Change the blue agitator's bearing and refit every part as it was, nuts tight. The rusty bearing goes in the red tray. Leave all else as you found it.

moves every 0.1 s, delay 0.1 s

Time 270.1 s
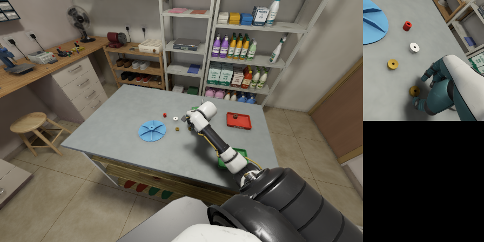C547 R514641377500600500460500592022t515521624i515572625m507544574r490540566l478539559e564618290 E467545

R499504498t500508499i501492499m500500499r500500499l501500499
R499508499t500502499i500497499m499500500r500500501l501500500
R500511499t499500500i500501500
R500513499m500500501r500500501
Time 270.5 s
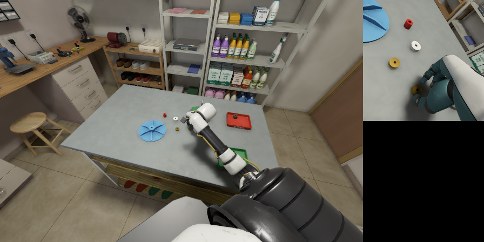C547 R514643377500600500461500592013t515527624i516565625m506544573r490540565l479539559e562619289 E467545

R499509499t500498501
hold
hold
hold
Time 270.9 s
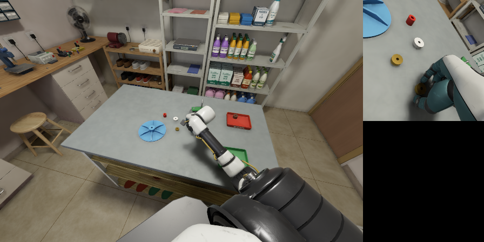C547 R514647377500600500461500592017t515524624i515569625m507544574r490540566l479539559e561620287 E467545

Rt501506500i500496500
hold
hold
Rt500506500i500496500
Ri500496500
